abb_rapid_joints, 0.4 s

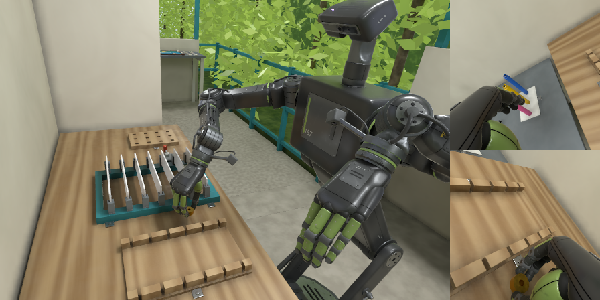R joints 72 40 -89 112 45 -60 51, 472 -69 890, 0 0 -100, 86 50 -1, 20, tips 15 28 124, 24 64 126, 6 62 126, -10 40 61, -21 40 55. L joints 106 89 -78 139 78 -92 61, 349 339 1106, 0 0 -100, -97 -25 0, 96, tips 15 12 123, 21 -106 124, 4 -106 125, -13 -107 122, -28 -104 102. Torso joints 436. Base. Camera 666 615 1434, -36 -83 -43, -93 37 7
T_ROB_R: MoveAbsJ [72.0,39.8,-89.0,111.9,45.3,-59.9,51.2], vmax, fine, tool0;
T_ROB_R: g_MoveTo 20.3;
T_ROB_R: Set_thumb [14.9,27.7,124.1];
T_ROB_R: Set_index [24.0,63.7,126.1];
T_ROB_R: Set_middle [6.4,62.3,125.6];
T_ROB_R: Set_ring [-9.8,40.1,60.8];
T_ROB_R: Set_little [-21.5,39.7,54.9];
T_ROB_L: MoveAbsJ [105.7,89.1,-77.7,138.6,78.2,-91.5,61.5], vmax, fine, tool0;
T_ROB_L: g_MoveTo 96.0;
T_ROB_L: Set_thumb [15.0,12.0,123.1];
T_ROB_L: Set_index [21.1,-105.7,124.2];
T_ROB_L: Set_middle [4.0,-106.2,125.3];
T_ROB_L: Set_ring [-12.6,-106.9,121.5];
T_ROB_L: Set_little [-28.1,-104.4,102.2];
Set_torso [435.6];
Set_base [0.0,0.0,0.0];

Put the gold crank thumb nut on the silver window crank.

T_ROB_R: MoveAbsJ [80.1,44.4,-85.6,116.2,56.5,-64.1,47.2], vmax, fine, tool0;
T_ROB_R: g_MoveTo 5.2;
T_ROB_R: Set_thumb [15.9,35.5,122.7];
T_ROB_R: Set_index [23.2,58.9,124.9];
T_ROB_R: Set_middle [6.4,58.3,123.6];
T_ROB_R: Set_ring [-9.8,41.1,58.8];
T_ROB_R: Set_little [-21.4,41.3,52.3];
T_ROB_L: MoveAbsJ [105.7,89.1,-77.7,138.6,78.2,-91.6,61.5], vmax, fine, tool0;
